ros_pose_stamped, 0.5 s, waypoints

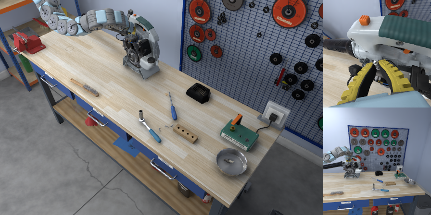R 487 422 283, -38 58 -72, 83 56 2, 6. Base. Camera 1727 -374 1150, -53 44 -73, 65 76 -1
pose: {position: {x: 0.4870, y: 0.4223, z: 0.2834}, orientation: {x: -0.431, y: -0.821, z: -0.182, w: 0.329}}
gripper: {position: 0.0056}
base: {forward: 0.0000, left: 0.0000, turn_left: 0.000}

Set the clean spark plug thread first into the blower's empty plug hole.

pose: {position: {x: 0.4862, y: 0.4225, z: 0.2736}, orientation: {x: -0.435, y: -0.818, z: -0.182, w: 0.328}}
gripper: {position: 0.0000}
base: {forward: -0.0002, left: 0.0000, turn_left: 0.000}
